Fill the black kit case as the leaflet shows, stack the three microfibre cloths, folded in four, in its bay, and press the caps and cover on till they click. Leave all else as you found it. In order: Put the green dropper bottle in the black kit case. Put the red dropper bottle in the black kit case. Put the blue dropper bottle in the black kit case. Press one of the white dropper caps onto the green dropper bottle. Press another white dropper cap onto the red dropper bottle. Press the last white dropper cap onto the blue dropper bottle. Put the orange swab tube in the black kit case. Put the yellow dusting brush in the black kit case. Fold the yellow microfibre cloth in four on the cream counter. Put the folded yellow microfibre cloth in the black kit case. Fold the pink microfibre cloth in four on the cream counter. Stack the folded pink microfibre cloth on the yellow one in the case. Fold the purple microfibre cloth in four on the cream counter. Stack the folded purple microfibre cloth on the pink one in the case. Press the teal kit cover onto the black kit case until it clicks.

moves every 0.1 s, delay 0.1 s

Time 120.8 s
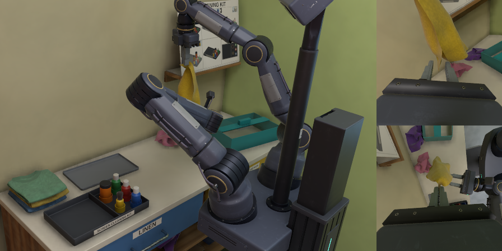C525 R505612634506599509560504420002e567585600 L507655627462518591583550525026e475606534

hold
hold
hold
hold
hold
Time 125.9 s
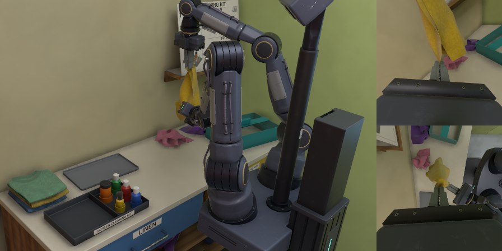C525 R509615632504600509582502443002e576581599 L507656621469534589585551510002e529574522

R509505496499483500500 L499501487492504499500
R509505496499484499500 L499501487492504499500
R509505496500484499500 L499500487492504499500
R509505496500483500500 L498500487491504499500
R510506496499483500500 L498500487491504499500
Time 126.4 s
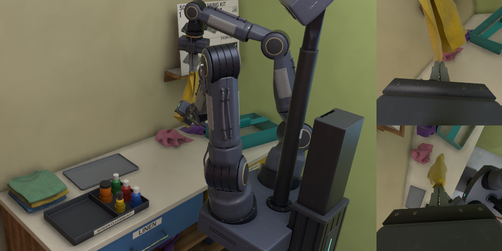C525 R513618630502600509596500470002e584578599 L506657614477547585587550496002e525574509

R510506496499484499500 L499500487492504499500
R509507496499484499500 L499500487492504500500
R509507496499484500500 L499499487491504499500
R510507496500484500500 L499499488491504499500
R510507496500484499500 L500498488492504499500
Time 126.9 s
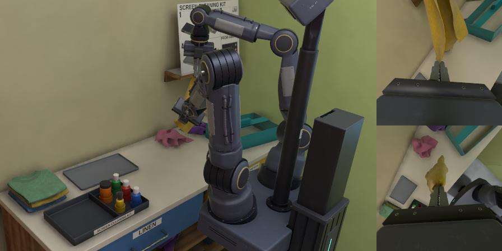C525 R518622628501600508600499500002e591576601 L505657608484560578587546482002e527574501

R510508496499484499500 L499498488492504499500
R509508496499484500500 L498497488492504499500
R509508496499484500500 L497497488492503499500
R509509495499484499500 L498496488492503499500
R509510495499484499500 L499496488492504499500
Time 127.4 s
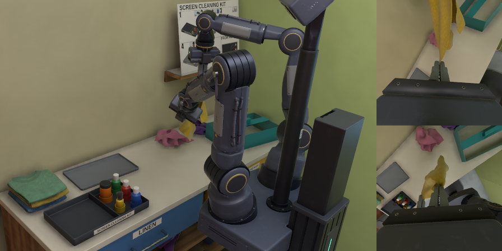C525 R522626627500600506596498529002e598575602 L504656602491571570586541470002e534574498

R509510495500483500500 L499496488492504500500
R509509495500483500500 L499496488492504500500
R509510494499484499500 L500496488492504499500
R508510494499484499500 L500496489492504499500
R507510493499484500500 L500496489491504499500
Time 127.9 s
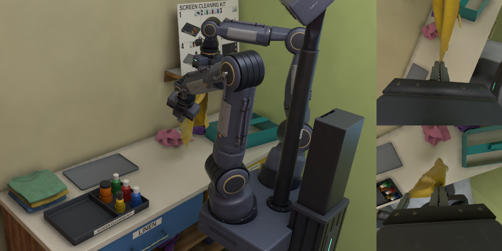C525 R526632624500600505583497556002e603575604 L503654596497580559584534458002e538574498

R507510493499484500500 L500495490491504499500
R508510493499484499500 L501495490492504499500
R507510493499483499500 L501496490492504499500
R507510493499483500500 L502496490492504499500
R506510493500484500500 L502496491492504499500
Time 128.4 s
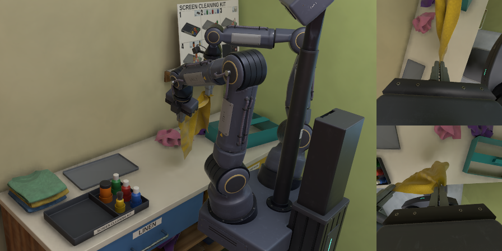C525 R530638621499600503562498578002e607575605 L503652591502589546581525448002e539574500

R506509492500484500500 L502496491492504499500
R505509491499484499500 L502496491492504499500
R505509492499484499500 L502497491492504499500
R506510492499484499500 L503497491491504499500
R505509492499484500500 L503497491492504499500
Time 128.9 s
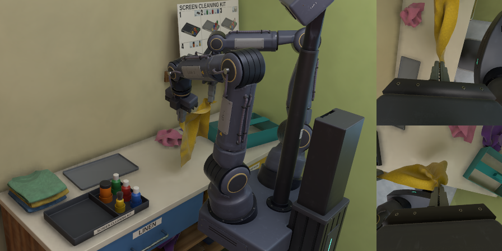C525 R532643617499600502537498593002e610575605 L504650587507594532578515439002e539573503

R505508491499484500500 L503497492492504499500
R505508491500484499500 L503497492492504499500
R504507492500485500500 L503498493492504499500
R504507492499486500500 L503498493493504499500
R504505493499489500500 L503499494494503499500
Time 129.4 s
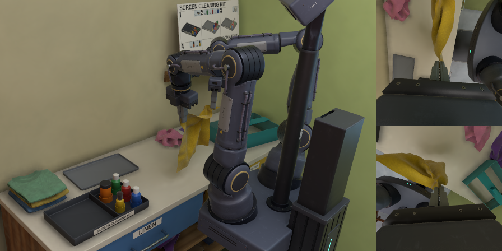C525 R534648613500600501510499600002e611575606 L505649583511598518573504432002e539573508

R503504494500491499500 L502499495496502499500
R502502496500494500500 L502499496497501500500
R501501497500496500500 L501499497498501500500
hold
R501500499
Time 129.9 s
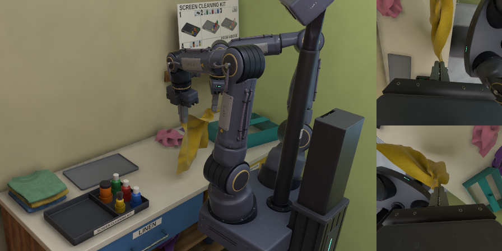C525 R535649612500600500499500600002e612575606 L506649582512598513571500430002e540573510

hold
hold
hold
hold
hold
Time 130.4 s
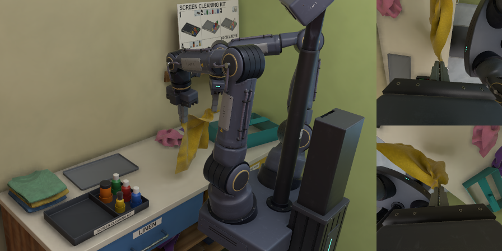C525 R535649612500600500500500600002e612575606 L506649582512598513572500430002e540573510

hold
hold
R500499499
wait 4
R501500499
R501501499 L501500499
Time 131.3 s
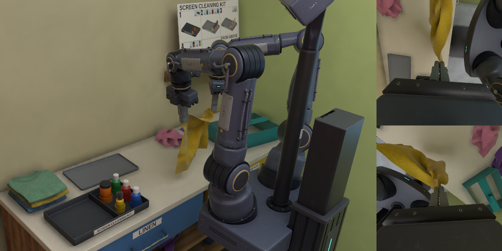C525 R535649612500600500500500600002e611575606 L506649582512598513572500430002e540573510

R502502500 L501501498
R504505500 L500503496
R506507501 L499504495
R506508501 L499505494
R506509501 L499505493
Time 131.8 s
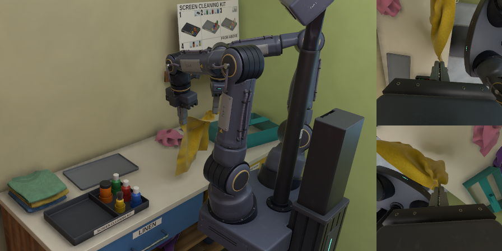C525 R537652612500600500500500600002e613576606 L505651580512598513572500430002e539573509

R507510501 L499506493
R507510501 L499506493
R506509501 L499506493
R505508501 L499504494
R504505501 L500503496
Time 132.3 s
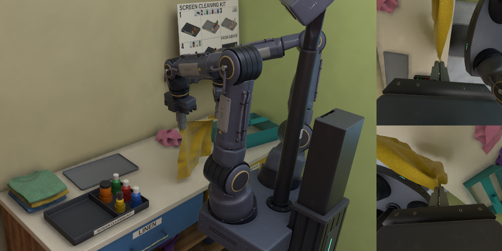C525 R539657613500600500500500600002e614576606 L505654577512598513572500430002e537573506

R504503500 L500502497
R503502500
hold
hold
hold
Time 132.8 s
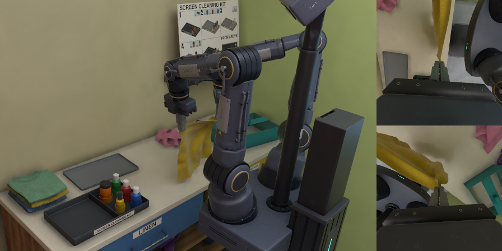C525 R540658613500600500500500600002e614576606 L505655577512598513571500430002e537573506

hold
hold
hold
hold
hold
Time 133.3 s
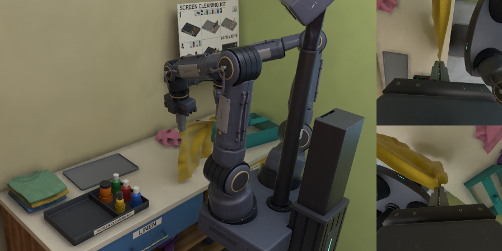C525 R540658613500600500500500600002e614576606 L505655577512598513571500430002e537573506

R501504501 L498503501
R499510501 L496507503
R498516502 L493511506
R496519503 L491515508
R495520505e483499499 L490517510
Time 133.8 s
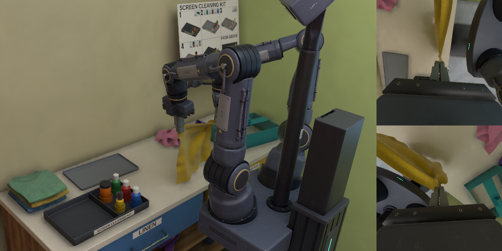C525 R538664614500600500500500600002e611576607 L502660579512598513572500430002e537573513

R493520507 L490517511
R491520509 L488518513
R489520512 L487519513
R487519514 L486521514
R485519515 L486521514
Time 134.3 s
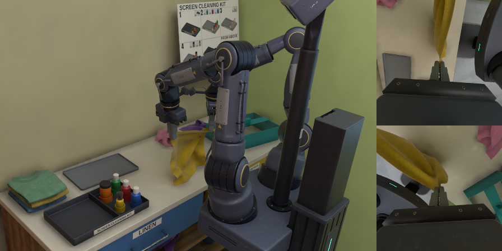C525 R533675619500600500500500600002e599576608 L496670586512598512572500430002e536574528

R484520517 L484522515e493509534
R484519517 L484521515e492510533
R485518516 L485520514e490511530
R486517516 L486519514
R486516515 L486518514
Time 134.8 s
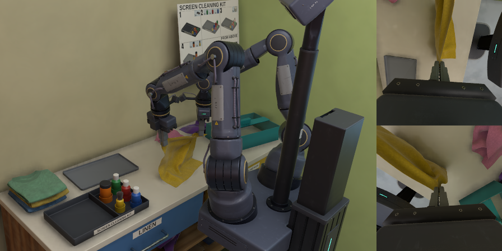C525 R524685628500600500500500600002e586581612 L488681594512598512571500430002e530579545

R485516515 L486517514
R484517516 L484518516
R483517517 L483519517
R482517518 L483519517
R483516518 L484518516e487518524
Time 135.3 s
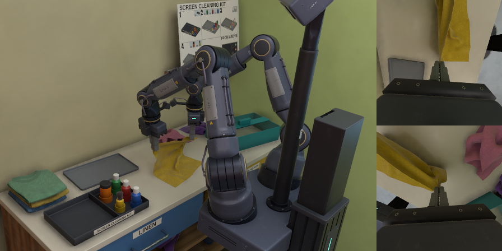C525 R515694637500600500500500600002e574587617 L479691602512598512572500430002e523587557

R483515517 L484517516
R485514516 L486515515
R487513513 L487513513
R489510511 L490510510
R492506508 L493507507
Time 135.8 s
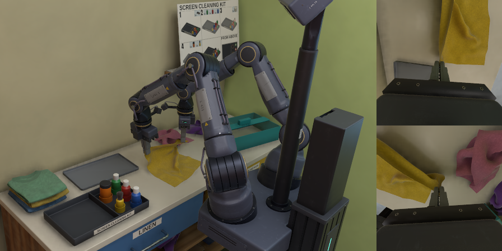C525 R507701645500600500500500600002e565595621 L471699610512598512572500430002e516595566

R496503505 L496504504
R498501502 L498502501
R500500500
hold
hold
hold
